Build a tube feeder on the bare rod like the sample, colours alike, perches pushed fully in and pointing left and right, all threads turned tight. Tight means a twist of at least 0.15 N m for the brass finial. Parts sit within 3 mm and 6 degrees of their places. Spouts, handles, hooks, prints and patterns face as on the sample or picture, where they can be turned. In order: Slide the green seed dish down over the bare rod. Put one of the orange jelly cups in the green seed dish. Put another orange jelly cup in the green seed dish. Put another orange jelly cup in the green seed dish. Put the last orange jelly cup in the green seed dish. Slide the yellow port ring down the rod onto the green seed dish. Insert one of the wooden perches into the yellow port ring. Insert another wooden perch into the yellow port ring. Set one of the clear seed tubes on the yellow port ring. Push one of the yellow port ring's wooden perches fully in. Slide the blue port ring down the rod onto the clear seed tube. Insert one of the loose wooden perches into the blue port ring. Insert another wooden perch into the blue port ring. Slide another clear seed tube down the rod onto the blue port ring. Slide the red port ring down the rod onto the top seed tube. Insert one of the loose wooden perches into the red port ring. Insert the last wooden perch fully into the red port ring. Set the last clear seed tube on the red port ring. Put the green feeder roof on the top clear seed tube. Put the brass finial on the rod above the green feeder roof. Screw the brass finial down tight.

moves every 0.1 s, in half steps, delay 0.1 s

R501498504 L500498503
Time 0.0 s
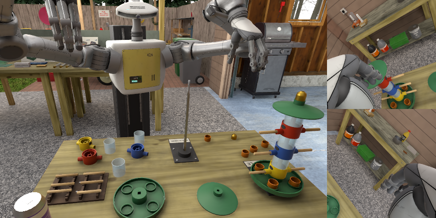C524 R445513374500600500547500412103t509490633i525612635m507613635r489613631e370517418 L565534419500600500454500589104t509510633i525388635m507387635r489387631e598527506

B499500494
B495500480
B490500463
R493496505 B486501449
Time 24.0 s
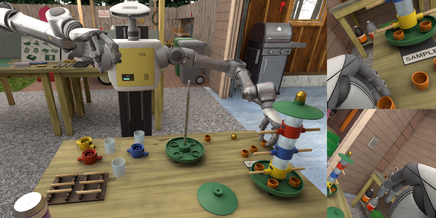C524 R455534408543586473573450454060t512513634i526589636m507589635r489543572e333499467 L615623439481598492460500592023t515472634i526433636m507432636r489456571e608567556

L485480503t501491498i499502499m500502498r500500498
L471466504t501485497i499503499m500503498r500500497
L440462505t501487497i499505498m500505498r500500497
L414466507t501488497i499507498m500507498r500500497
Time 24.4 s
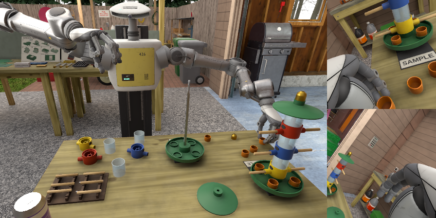C524 R455534408543586473573450454060t512513634i526589636m507589635r489543572e333499467 L608617440481598491460500592021t515469634i526433635m507431635r489456569e608564557

L404472506t501488497r500500497
L402476500t501488497r500500497
L403480495t501488497r500500497
L403482490t501488497r500499497
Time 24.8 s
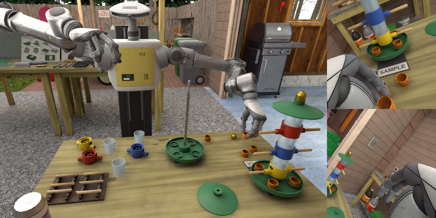C524 R455534408543586473573450454060t512513634i526589636m507589635r489543572e333499467 L587612440481598491460500592021t515470634i526433635m507432635r489456565e608567555

L400484487t501488497r500499497
L402486486t501488497
L402488486t501488497r500499498
L401488484t501488497
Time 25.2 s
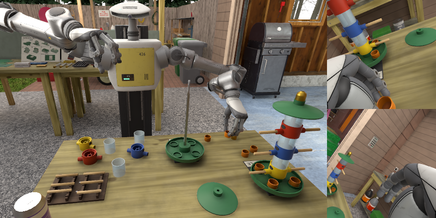C524 R455534408542586473573450454060t512513634i526589636m507589635r489543572e333499467 L566610437481598492460500592021t515470634i526433635m507432635r489455561e606576544

L401486484t501488497r500499499
L401486484t501488497r500499499
L402488486t500488497
L405490486t500488497
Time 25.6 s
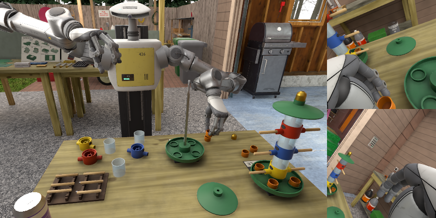C524 R455534408542586473573450454060t512513634i526589636m507589635r489543572e333499467 L544607434481598492460500592021t515470634i526433635m507432635r489454560e600584526

L418496487t500488497
L437508491t500488497
L466524497t500488497
L490534500t500488497e492516503
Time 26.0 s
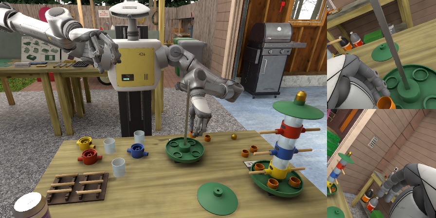C524 R455534408543586473573450454060t512513634i526589636m507589635r489543572e333499467 L530609431481598492460500592021t515470634i526433635m507432635r489454560e593591515

L501524502t500488497
Lt500488497
L500500503t500488497
Lt500488497
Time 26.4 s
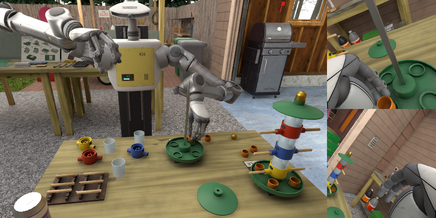C524 R455534408543586473573450454060t512513634i526589636m507589635r489543572e333499467 L530613431481598492460500592021t515470634i526433635m507432635r489454560e593592517

Lt500488497
Lt500488497
L501498502t500488497
L503498500t500488497
Lt500488497
Lt500488497
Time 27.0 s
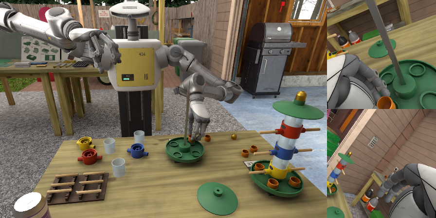C524 R455534408543586473573450454060t512513634i526589636m507589635r489543572e333499467 L531613431481598492460500592021t515470634i526433635m507432635r489454560e593592517

Lt500488497
Lt500488497
L498502501t500488497
L497510500502500496500t500488497
L496514498t500488497
L497514500t500488497
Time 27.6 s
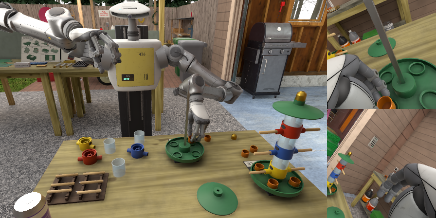C524 R455534408543586473573450454060t512513634i526589636m507589635r489543572e333499467 L530615431483598493460500592021t515470634i526433635m507432635r489454560e592593516

L500512500t500488497
Lt500488497
Lt500488497
Lt500488497
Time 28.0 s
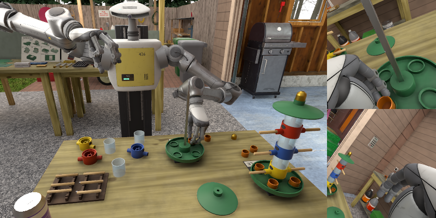C524 R455534408543586473573450454060t512513634i526589636m507589635r489543572e333499467 L530616431483598493460500592021t515470634i526433635m507432635r489454560e592593516

Lt500488497
L500498503t500494499i499503499m500503499
L500496503t500499500i500501500m500501500
Lt500501500i500499500m500499500
Li500499500
Li500499500m500499500
Lt500501500i500498500m500499500
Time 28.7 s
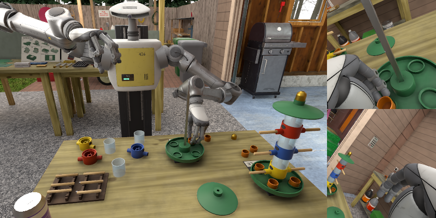C524 R455534408543586473573450454060t512513634i526589636m507589635r489543572e333499467 L530616431483598493460500592025t515472634i526432636m507430636r489454560e592593516

Lt499505500i500495500m500494500r500500501
Lt499506500i500492500m500492500r500502505
Lt499504500m500494500r500503507
L498484501t500501500r500502507
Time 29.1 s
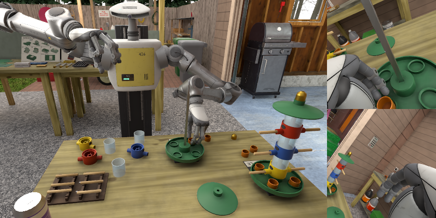C524 R455534408543586473573450454060t512513634i526589636m507589635r489543572e333499467 L530616431483598493460500592037t514477634i526424636m507423636r489456565e592593516

L501468502t500499500r500501506
L523466498500504497500t500502500i500497500m500498500
L551476493502508496500t500502500
L578488489503510493500r500500501
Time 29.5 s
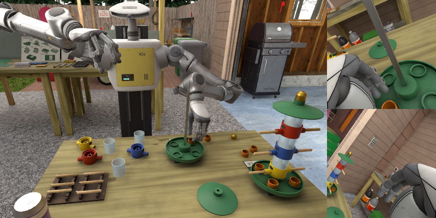C524 R455534408543586473573450454060t512513634i526589636m507589635r489543572e333499467 L534611430484598493462500593040t514477634i526422636m507422636r489457570e595588517

L593500486501512492500
L599506484500512490500
L600506486502512489500
L598506487503512490500e523456533
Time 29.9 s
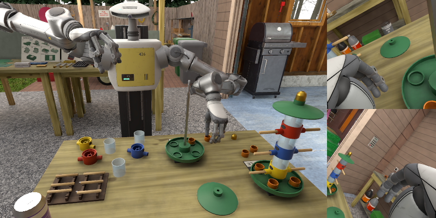C524 R455534408543586473573450454060t512513634i526589636m507589635r489543572e333499467 L554611427489599497471500596042t514478634i526420636m507421636r489457571e602579527

L597506485501514492500
L599506484500514490500
L597506485500512490500
L580504488501510492500
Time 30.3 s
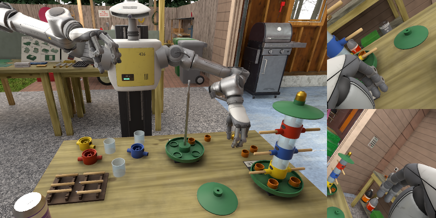C524 R455534408543586473573450454060t512513634i526589636m507589635r489543572e333499467 L576613423496600499481500598042t514478634i526420636m507421636r489457571e605571532

L557502491500506493500
L529500496499504496500
L508498501
hold
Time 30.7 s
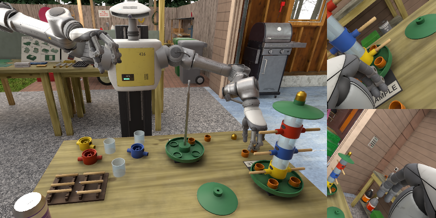C524 R455534408543586473573450454060t512513634i526589636m507589635r489543572e333499467 L587614421500600500486500599042t514478634i526420636m507421636r489457571e606569533

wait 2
L498498501
hold
L497498500
hold
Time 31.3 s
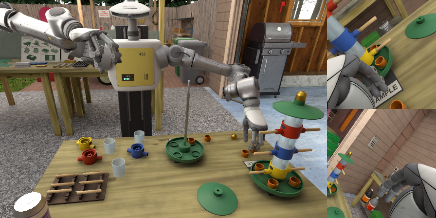C524 R455534408543586473573450454060t512513634i526589636m507589635r489543572e333499467 L587614421500600500486500599042t514478634i526420636m507421636r489457571e606569532

hold
L492516503
L488534501
L491538501
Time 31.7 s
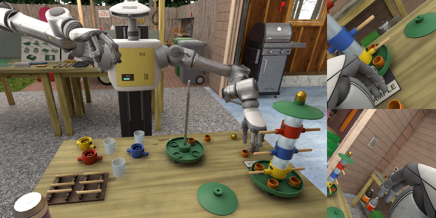C524 R455534408543586473573450454060t512513634i526589636m507589635r489543572e333499467 L586618421500600500486500599042t514478634i526420636m507421636r489457571e605572532

L497532502t500498500i500502500m500503500
L498520501t501495500i500506500m500506500
L498510501t501495500m500506500
Lt501496500i500506500m500506500
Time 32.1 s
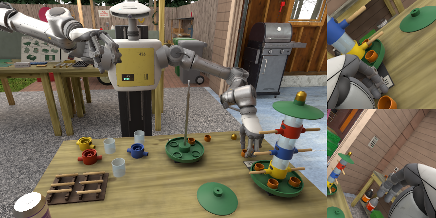C524 R455534408543586473573450454060t512513634i526589636m507589635r489543572e333499467 L586623421500600500486500599032t514474634i526425636m507426636r489457571e604575532

L500500503t501496500i500506500m500506500
Li500506500m500506500
Lt501496500i499506499m500506499
L498498501t500501500i499506500m500501499
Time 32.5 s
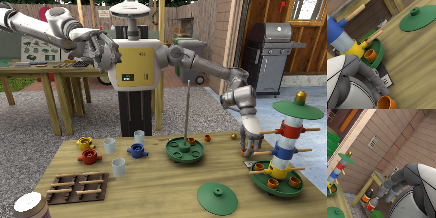C524 R455534408543586473573450454060t512513634i526589636m507589635r489543572e333499467 L586623421500600500486500599023t515472634i526432635m507432636r489457571e604575532

Li500503500
L496496501t501494499i500501500m500504499
L486482500t501487497i499502498m499506498r500500497
L469466497t501492498i499501499m499504499
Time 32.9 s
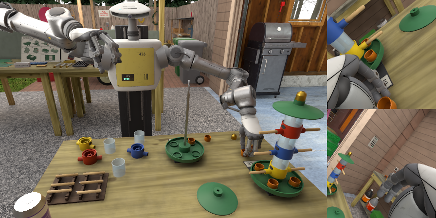C524 R455534408543586473573450454060t512513634i526589636m507589635r489543572e333499467 L584621421500600500486500599022t515471634i525434635m507433635r489457569e604575532

L440462491t501492498i500502499r500500497
L414468485t500492498i500504499m500505498r500500497
L402472483t500490498m500506498r500500497
L401472484t501489498i499505499r500500497
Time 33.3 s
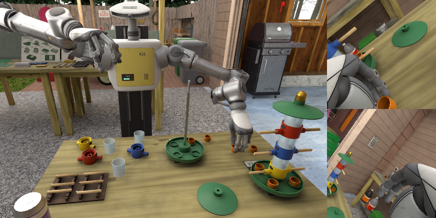C524 R455534408543586473573450454060t512513634i526589636m507589635r489543572e333499467 L565615417500600500486500599021t515471634i526434635m507433636r489457566e602577524

L401474484t501488497m500507497r500499497
L404474485t501487497i499505498m500508497r500499497e470512430
L404474485t500487497r500499497e466510428
L406474485t500488497r500499498e461510427
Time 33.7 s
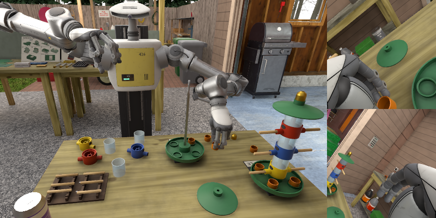C524 R455534408543586473573450454060t512513634i526589636m507589635r489543572e333499467 L547610414500600500486500599021t515470634i526434635m507433636r489456562e595580510

L418484487t500487497e462510436
L434498490t500487497r500498499
L463518497t500487497
L490532500t500489497i499504499m500507497
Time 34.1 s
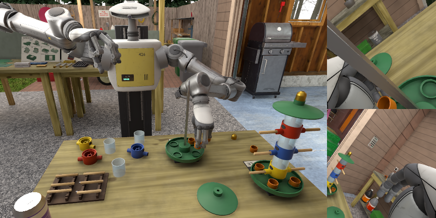C524 R455534408543586473573450454060t512513634i526589636m507589635r489543572e333499467 L533611412500600500486500599021t515471634i526434635m507433636r489453560e589583500

L500524503t500491498i499503499m500506497
L501508502t500491498
Lt500491498m499506498
Lt500491498
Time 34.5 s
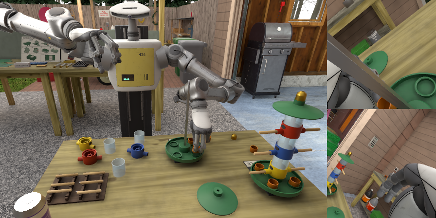C524 R455534408543586473573450454060t512513634i526589636m507589635r489543572e333499467 L533613412500600500486500599021t515471634i525434635m507433635r489453560e588585501

Lt500491498
Lt500491498
L502498503t500491498
Lt499491498
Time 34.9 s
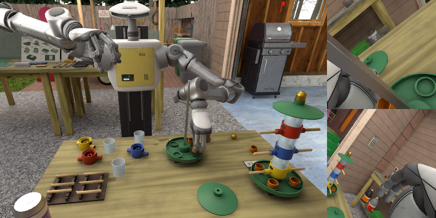C524 R455534408543586473573450454060t512513634i526589636m507589635r489543572e333500467 L533613412500600500486500599021t515471634i525434635m506433635r489453560e588585501

Lt499491498i500503500
L501498502t499491498
Lt499491498
Lt499491498
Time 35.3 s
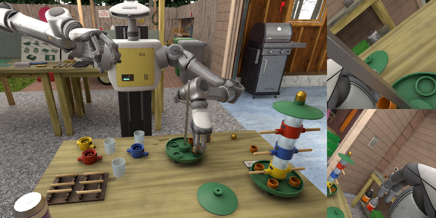C524 R455534408543586473573450454060t512513634i526589636m507589635r489543572e333500467 L533613412500600500486500599021t515471634i526434636m506433636r489453560e589585501

L498502501499500498500t499491498
L499508498498500497500t499491498
L499514498497500495500t499491498
L499514498t499491498
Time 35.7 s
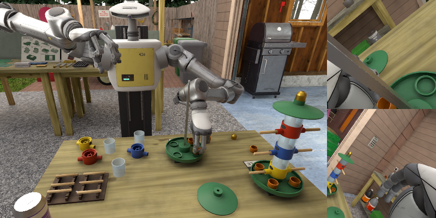C524 R455534408543586473573450454060t512513634i526589636m507589635r489543572e333500467 L533616412502600498486502599021t515471634i526434636m506433636r489453560e588586501

L498510501t499491498
Lt499491498
Lt499491498
Lt499491498
Lt499491498i499503499
Lt499496499i500501499m500503498
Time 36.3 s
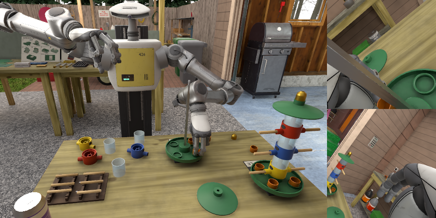C524 R455534408543586473573450454060t512513634i526589636m507589635r489543572e333500467 L533617411503600498486502599021t515471634i526434636m506433636r489453560e588587501

Lt500499500i501500500m500501500
Lt500501500i500499500m500499500
L501496502
Lt500501500i499499500m500499500
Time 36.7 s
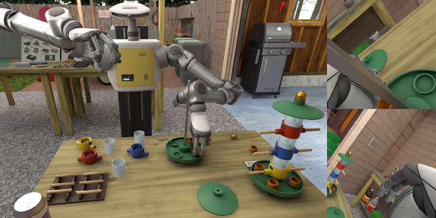C524 R455534408543586473573450454060t512513634i526589636m507589635r489543572e333500467 L533617411503600498486502599024t515473634i526433635m506432636r489453560e588587501

Li500498500m500499500
L498498501t499504500i500495500m500495500
Lt499506500i500490500m500490500r500502505
Lt499504500i500492500m500492500r500503507
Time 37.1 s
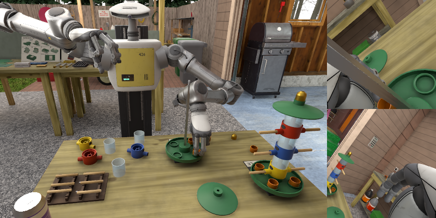C524 R455534408543586473573450454060t512513634i526589636m507589635r489543572e333500467 L533616411503600498486502599030t514475634i526429635m507428636r489453561e588587501

L498498501t500501500m500496500r500503507
Lt500498500r500501506
hold
hold
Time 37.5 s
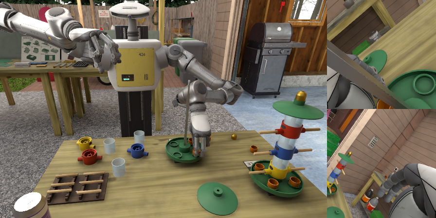C524 R455534408543586473573450454060t512513634i526589636m507589635r489543572e333500467 L533616411503600498486502599038t514477634i526423635m507422636r489457570e587587501

L500482503r500500501
L505466504t500501500i500499500m500499500
L526466509500506497500t500502500i500498500m500498500
L553476516501512494500
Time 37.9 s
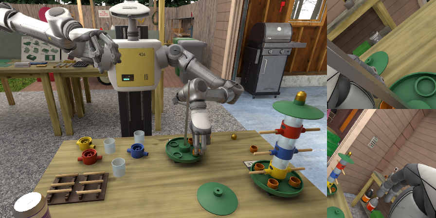C524 R455534408543586473573450454060t512513634i526589636m507589635r489543572e333500467 L534612412503600498487502599038t514476634i526422635m507422636r489457571e589584501

L578488523501518494500
L593498527500520493500
L598504528500522493500
L597506527500522493500e541454576
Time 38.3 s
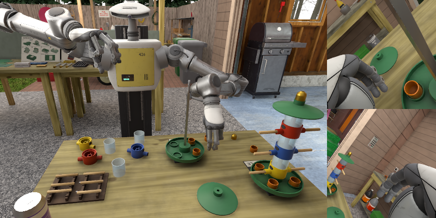C524 R455534408543586473573450454060t512513634i526589636m507589635r489543572e333500467 L551610416508600498500502600041t514478634i526421635m507420636r489457571e600576516

L596504528499522491500
L596504528499522491500
L596506528501522492500
L598504528501522492500
